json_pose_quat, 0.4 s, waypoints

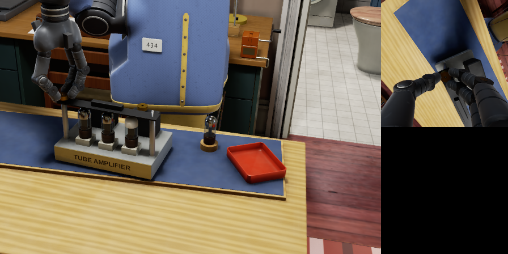R 620 -239 192, 0 1 -100, -72 69 1, 13, tips 0 -19 176, 15 18 178, -15 16 177. Camera 1725 33 725, -87 3 -49, 1 100 5
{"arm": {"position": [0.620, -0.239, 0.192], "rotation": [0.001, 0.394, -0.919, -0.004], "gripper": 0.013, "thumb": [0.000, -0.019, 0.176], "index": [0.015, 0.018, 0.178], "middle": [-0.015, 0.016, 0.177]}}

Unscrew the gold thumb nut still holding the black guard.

{"arm": {"position": [0.620, -0.237, 0.191], "rotation": [-0.001, 0.712, -0.702, -0.003], "gripper": 0.000, "thumb": [0.000, -0.007, 0.171], "index": [0.015, 0.007, 0.174], "middle": [-0.015, 0.008, 0.174]}}
